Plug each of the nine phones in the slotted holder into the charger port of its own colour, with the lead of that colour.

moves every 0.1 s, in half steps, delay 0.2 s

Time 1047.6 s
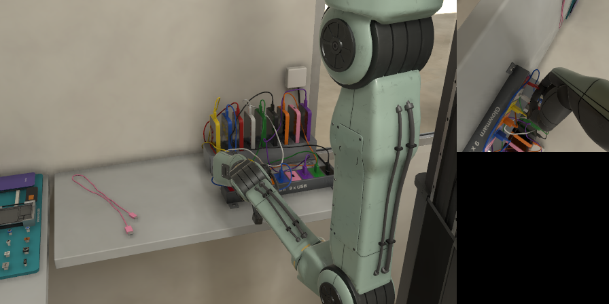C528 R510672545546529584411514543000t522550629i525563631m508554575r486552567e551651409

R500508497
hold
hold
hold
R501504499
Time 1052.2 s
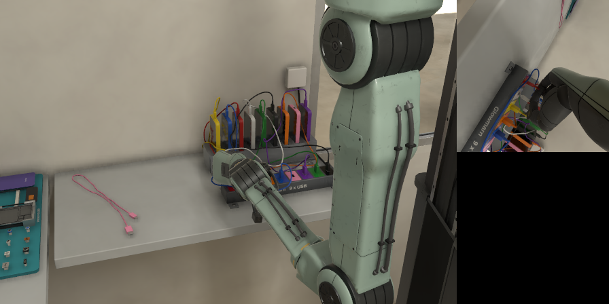C528 R510671545546529584411515543000t522549629i525563631m508555573r486552565e551651410

hold
hold
Rm500500501
R499500499
R496498499
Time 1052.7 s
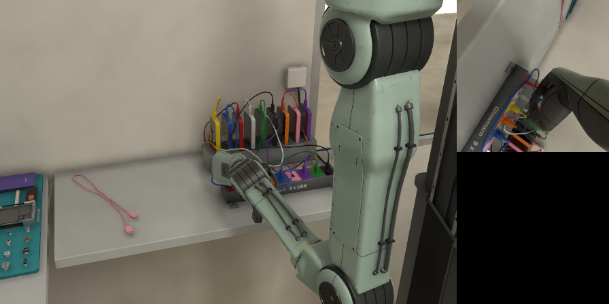C528 R510671545546529584411515543000t522549630i525563632m508554575r486552567e551651410

hold
R499500499
R500502497
R500504497
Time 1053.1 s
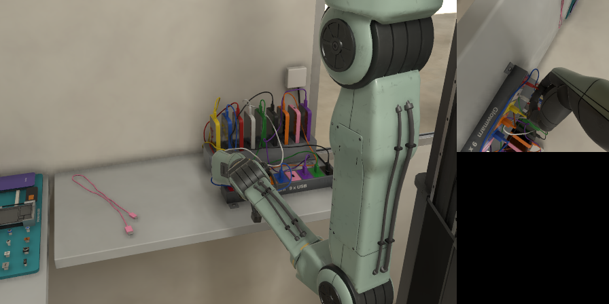C528 R509671545546529584411515543000t522549630i525563632m508554575r486552567e551651410

R500504500
R500504500t503517489i504484489
R501506499t503520487i504481487
R500508497t504523484i505479484
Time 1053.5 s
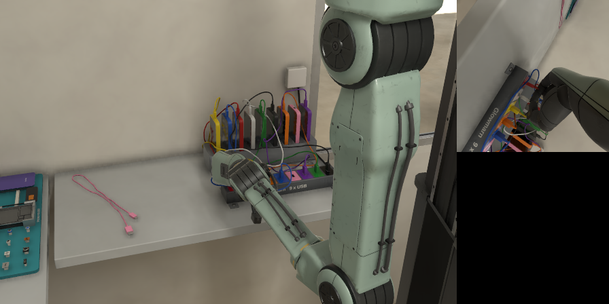C528 R509672545546529584411515543000t522549630i525563632m508554575r486552567e551651410

Rt505525482i506476482
R501506499500500500500t505527479i506474479
R501506499t506530477i507472477
hold
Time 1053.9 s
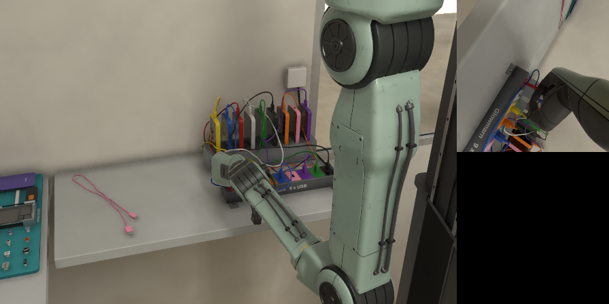C528 R509672545546529584411514543000t522550629i525563631m508554575r486552567e551651410

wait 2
R501510496
R501514496
R501516496
R502518494
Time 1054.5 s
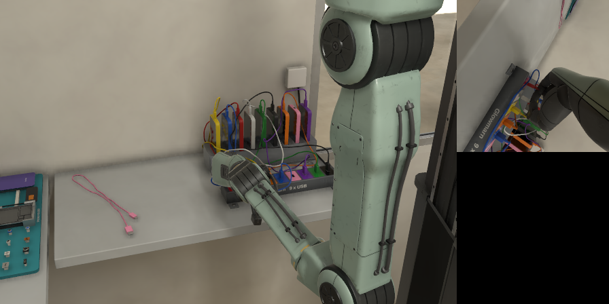C528 R509672545546529584411514543000t522550629i525563631m508554575r486552567e551651410

R504518496
hold
hold
hold
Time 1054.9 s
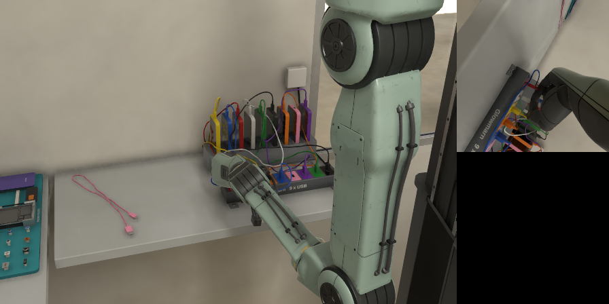C528 R509672544545529584411513543000t522550629i525563631m508554575r486552567e551651409

hold
R502522494
R504526493
R507526493
R507530493
R505530494
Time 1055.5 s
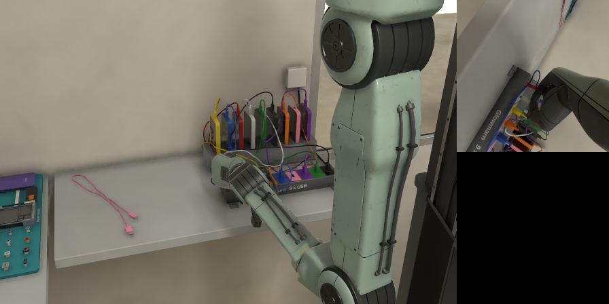C528 R509673544545529584411513543000t522550629i525563631m508554575r486552567e551651409

R505528494
R507530493
hold
Ri507472476
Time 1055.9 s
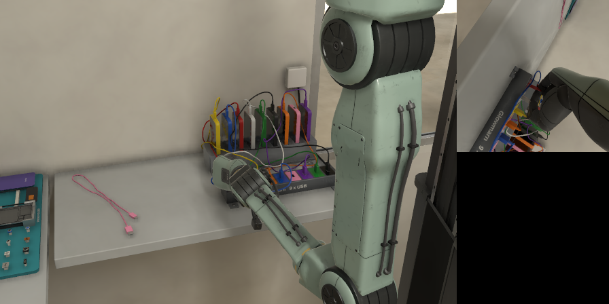C528 R510674544545529584411512544000t522550629i525563631m508554575r486552567e552651409

hold
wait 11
R503514497499500499500t505525480i506475480m500500501r500499501
R500502497500500500500t502510492i502491491m500499506r500498505
R500500497t500488498i499511498m500499510r500498507
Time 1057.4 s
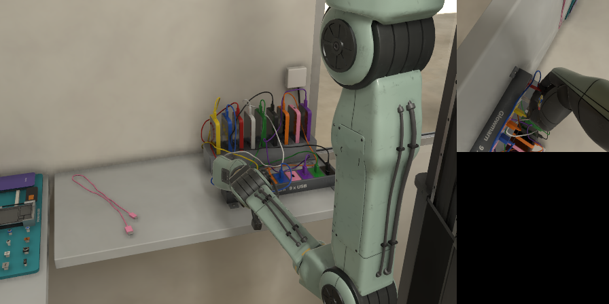C528 R510674544545529584411512544000t522550629i525563631m508554575r486552567e552651409

R500500497t500481501i498519499m500499511r500496509
R498498496t501478502i498520500r500498508
R499496499t500487502i498516501m500499504r500499506
R500492500t500496499i499505500m500500503
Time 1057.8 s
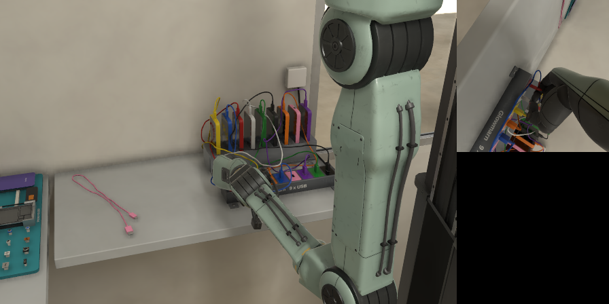C528 R510674544545530584411512544001t522542628i524572629m508553585r487549574e552651408

R499488499t500501499i500498501
R497484495
R495480490t500501500
R486472482497498500500i500499500
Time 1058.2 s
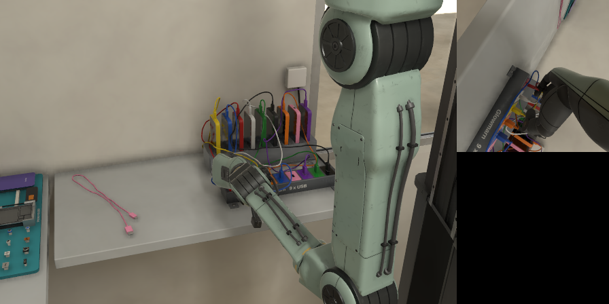C528 R509672543545529584411512544020t522530629i522585630m508552590r487548580e552651408

R477470474492496500500
R465466467485494502500
R451466459475490504500
R435472456463486505500
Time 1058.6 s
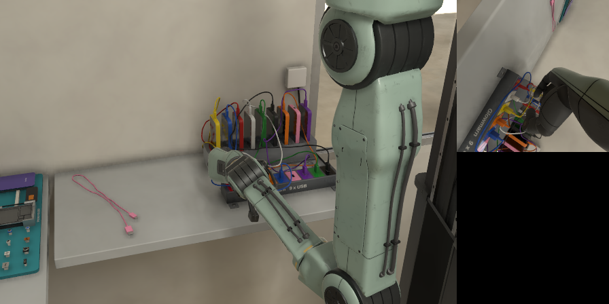C528 R506666539544532584410513542018t522531629i523582631m508553590r487548580e553651407

R424478456455484505500
R417486458451480507500
R411494461448478507500
R407502463442478508500
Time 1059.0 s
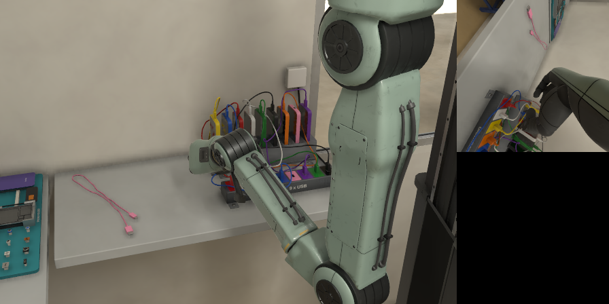C528 R493661529534553577406519529018t522531629i523582631m508553590r487548580e548652415

R403512465440478508500
R399520469440476508500
R398526471438476509500
R408530477444480509500
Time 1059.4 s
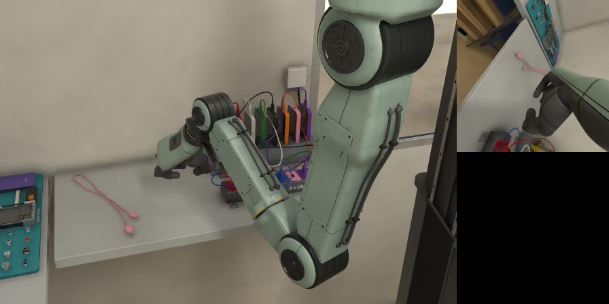C528 R471663519520582554402521504018t522531629i523582631m508553590r487548580e535649433

R421532483451482507500
R430532486456484507500
R437534490461486508500
R443540492466488508500
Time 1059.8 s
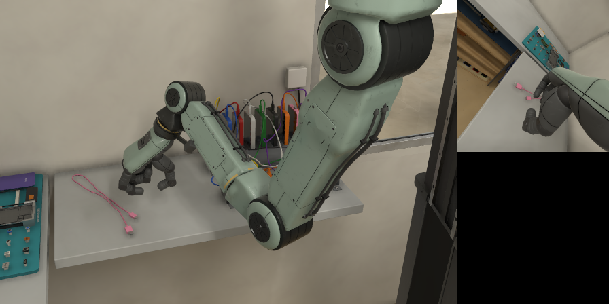C528 R451670512509598518403513480018t522531629i523582631m508553590r487548580e522642450

R457538494473492506500
R469532496480494504500
R483524498489496503500
R493516499
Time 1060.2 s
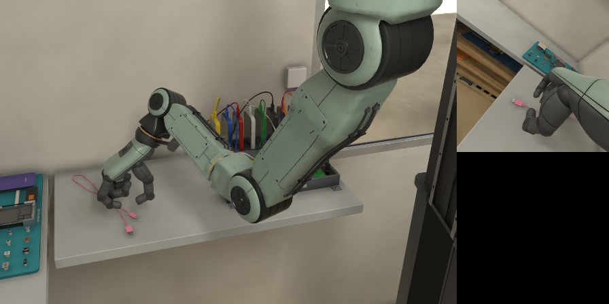C528 R438678509505600494405503469018t522531629i523582631m508553590r487548580e514635460

R500508500
hold
hold
R500514500i500499500
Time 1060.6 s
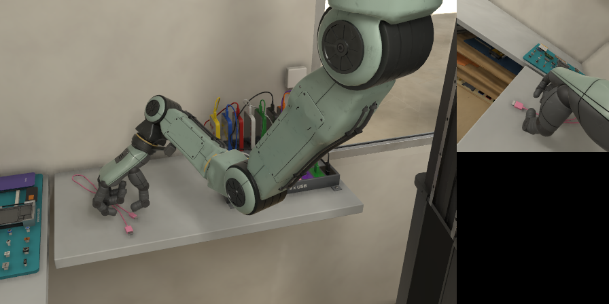C528 R436682508504599489406500467018t522531629i523582631m508553590r487548580e512633462

R500530497t500504500i501495500
R502540494
R504540496t500504500i501495500
R503530497i500495500
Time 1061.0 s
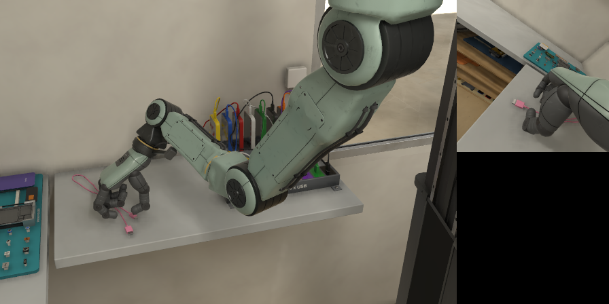C528 R436685508504599489406500467016t522531629i523581631m508553590r487548580e513634462

R501518499t500502500
R501510499t500502500i500498500
Rt500503500
Rt500501499i500496499m500500499
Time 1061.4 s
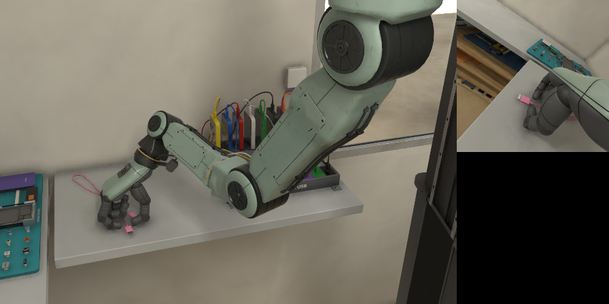C528 R436692508504599489406500467009t522535629i524575631m508553590r487548580e513634461

Rt501508496i502490495m500500496r500500497
Rt502515493i504483492r500500496
Rt503524487i505478486m500500496
Rt503523488i504480488m500500496r500500496
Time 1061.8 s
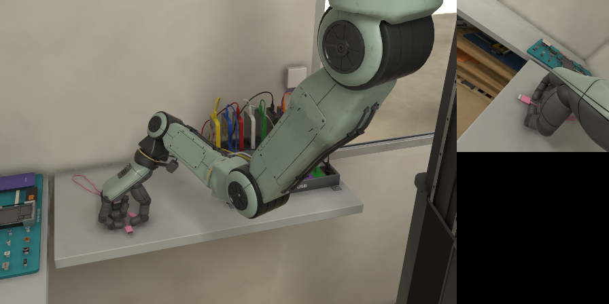C528 R436692508504599489406500467003t522539627i524570629m508553589r487548579e513635461

Rt502519491i502483491m500500496
Rt502516493i502486493m500500496r500500497
Rt502514493i503487494m500500496r500501497
Rt502512494i502488494m500500496r500501497
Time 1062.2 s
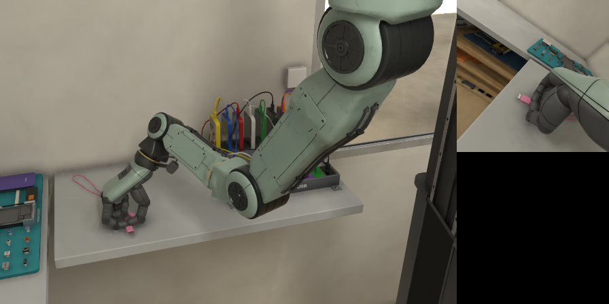C528 R436693508504599489406500467000t523547626i526562627m508553583r487549574e513635461

Rt502516492i503485492m500500496r500501497
Rt503519489i504482489m500500497r500501497
Rt503523486i504480486m500501497r500501497
R500502500t504526483i505477483r500501498
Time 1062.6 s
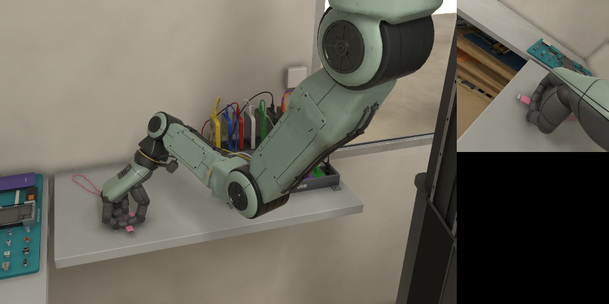C528 R436692508504599489406500467000t523547627i526562629m508553578r487550571e513634461

R500496500t505528481i506475481r500502499
R500488500t505528480i506475480
R499476499t505528480i506475480r500501499
R501468499t504525483i505478483m500501499r500501498
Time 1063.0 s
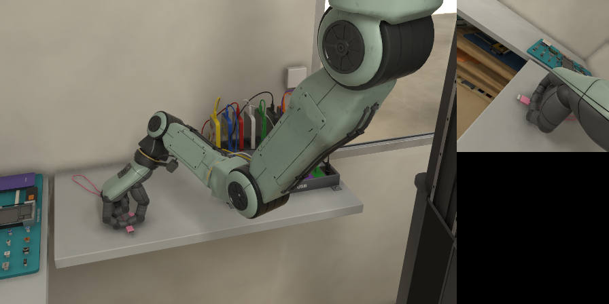C528 R436692508504599489406500467000t523547628i526561630m508554575r486551568e513635461

R500478500t503522487i504481487m500501497r500501497
R500494500t502518489i503484489
Rt502515491i503486491m500500499r499500500
Rt502516491m500500501r500500501
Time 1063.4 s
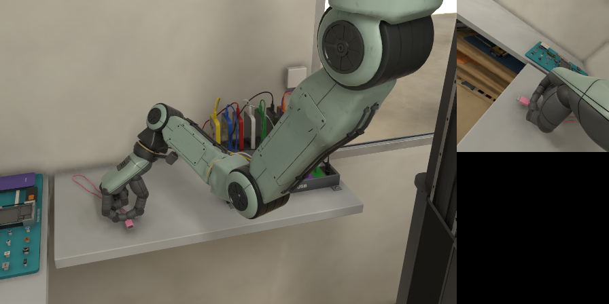C528 R436687508504599489406500467000t522547629i525561630m508555574r486553566e513635461

Rm500500502
Rr500500501
Rm500499502
R500498500
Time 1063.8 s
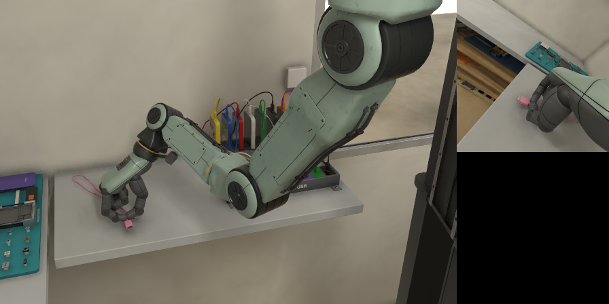C528 R436687508504599489406500467000t522547630i525561631m508555574r486553566e513634461

R503486500504504498500
R506472500508508497500
R517456505515514495500t503517489i504484489r500499501
R533444514522522493500t503520487i504482487
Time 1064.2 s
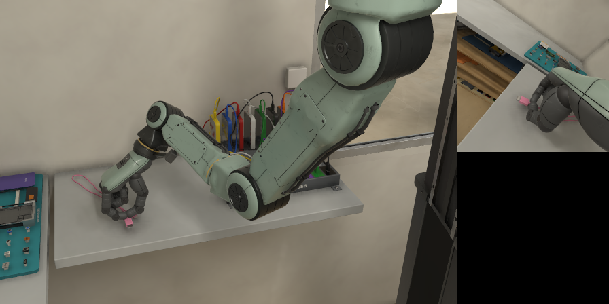C528 R437685508505599491405502469000t522547630i525561631m508554576r486552567e514635460

R551438521528526490500t504523485i505479484
R564440527529528488500t505527481i506476480
R580446536532532488500t505529479i506474478
R596454543535534485500t506531477i507473476
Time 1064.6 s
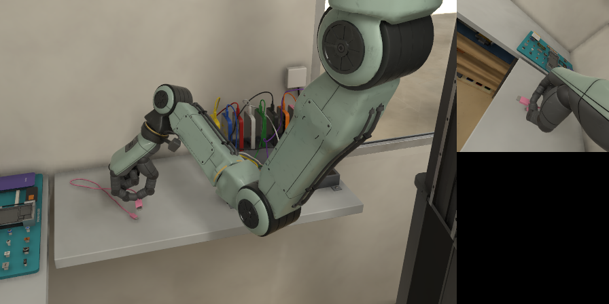C528 R446672512510599508401511487000t522548630i525561631m508554576r486552567e518640454

R605458545536536484500
R608460548536536484500
R610462547537536485500
R610466547537536485500
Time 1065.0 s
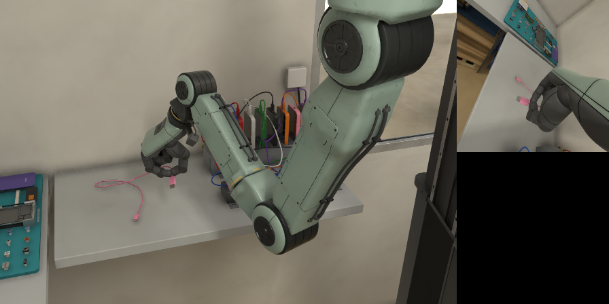C528 R468661522524593528404520518000t522548630i525561631m508554576r486551568e525644447

R612474546536536484500
R614478543536536484500
R616484544537536485500
R616490544539536484500
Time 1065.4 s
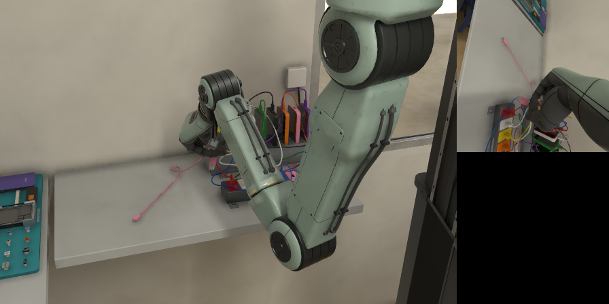C528 R493654533543580543415520549000t522548630i525561631m508554576r486551568e533648439

R617498546539536484500
R615508549539536484500
R608524548539536484500
R599540545536536484500
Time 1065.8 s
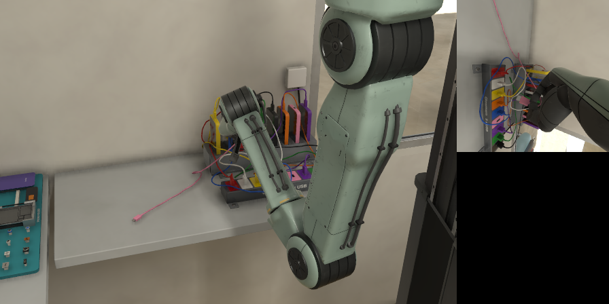C528 R520651543563562548434510574000t522548630i525561631m508554576r486551568e540650430

R583554539532530485500
R561562530526522489500
R539558519518514492500
R520548510511508494500
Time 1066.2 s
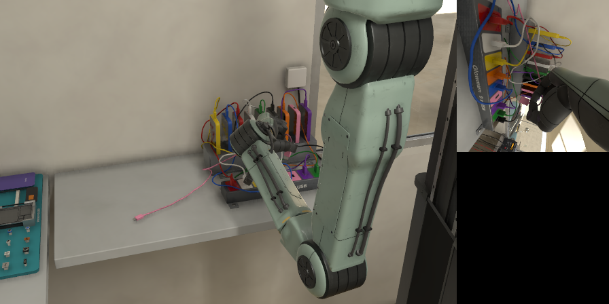C528 R541659552580543543455495589000t522548630i525561631m508554576r486551568e544651425

R509536505505504497500
R503522500t505528480i506475479
Rt504524483i505478483m500501499r500501499
R500504500t503520486i504481486m500501497r500501498
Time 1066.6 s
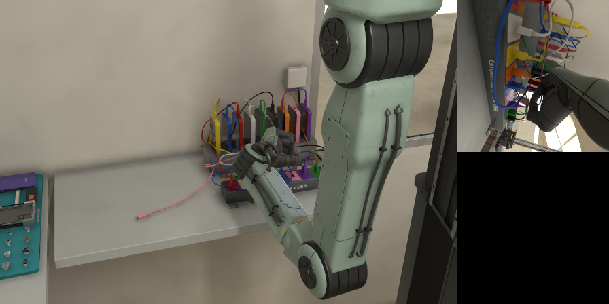C528 R545668554583537541460490591000t522548630i525561631m508554576r486551568e544651424

Rt502517489i503484489m500501498
Rt502516490i503485490
Rm500500501r500500501
Rm500499502
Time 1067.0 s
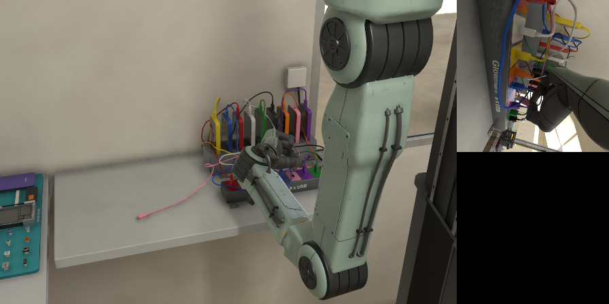C528 R545669554583537541460490591000t522548630i526561631m508555573r486552566e544651424

hold
hold
R500500500497504500500
R500500503493510499500r500499500
R498500506487516499500
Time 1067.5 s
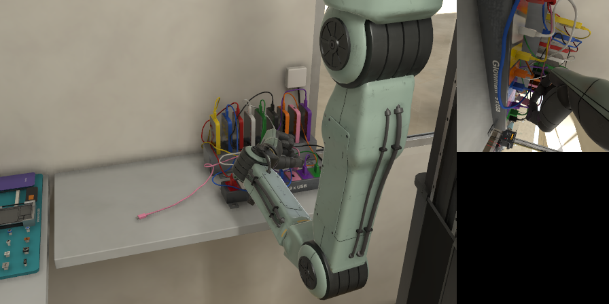C528 R545669554583538541460490591000t522548630i525561631m508554575r486552567e544651424

R498500509482524500500
R498502509480530501500t502517489i503484489
R499502507483532501500t503518488i504483488
R499500504489534501500t503521486i504481485
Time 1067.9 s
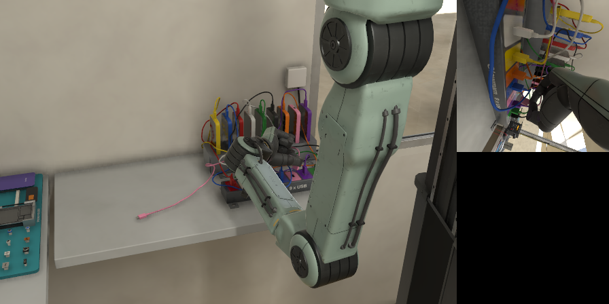C528 R545669554588540527472499596000t522548630i525561631m508554575r486552567e540650433

R497498500496536499500t504524484i505478483
R499500499499538499500t505527481i506476480
R500502500499538499500t505529478i506474477
R500504500500538497500t506531476i507472475
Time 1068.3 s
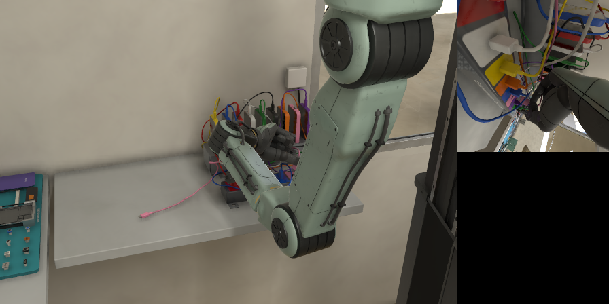C528 R545670554591541500497507600000t522548630i525561631m508554575r486552567e533646447

R500504500500536497500i507472476
R500504500499530499500
R500502500499522499500
R499500499500512500500
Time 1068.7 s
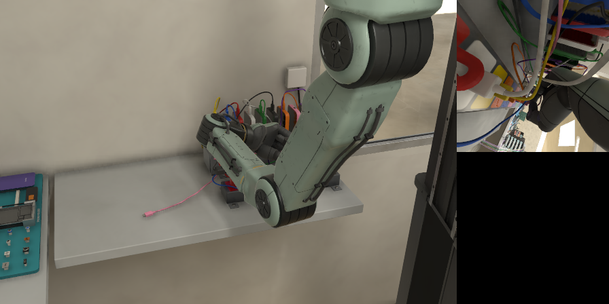C528 R545671553588540473526507596000t522548630i525561631m508554575r486552567e526638461

R499500499t506530477i507473476
Rt505527480i506475480m500501499r500501500
Rt504524484i505478484m500501498r500501498
Rt503520487i504482487m500501497
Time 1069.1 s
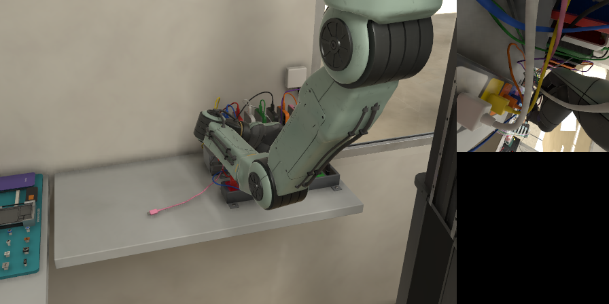C528 R545671552585539464536507593000t522548630i525561631m508554575r486552567e524634467

Rt502516490i503485490m500500499
Rm500500501r500500501
Ri503485489
hold
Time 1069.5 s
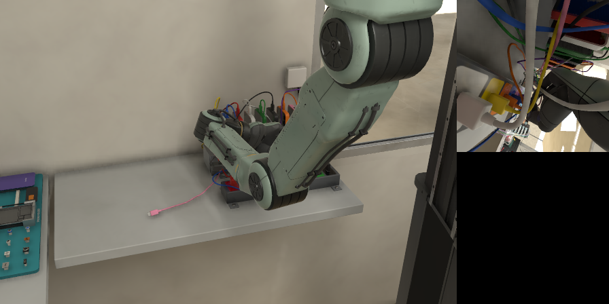C528 R545671552585539464536507593000t522548630i525561631m508555573r486552565e524635467

Rm500499501
hold
R500500500500496500500
R500502500500490500500r500499501
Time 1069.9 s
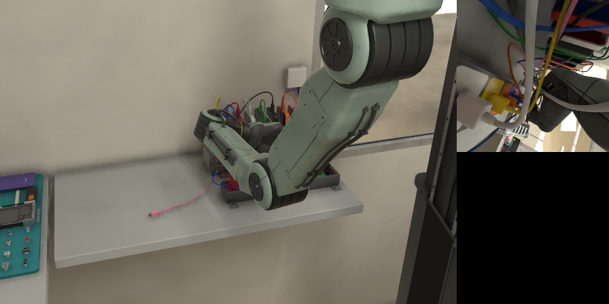C528 R545671552585539464536507593000t522548630i526561631m508554575r486552566e524635467

R501502499500488500500
R501502499500486500500
R500502500500490500500
hold
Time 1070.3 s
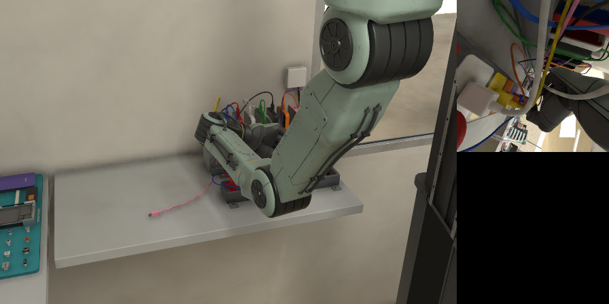C528 R545671552587539470529507595000t522548630i526561631m508554575r486552567e525637464

hold
hold
hold
R503500500
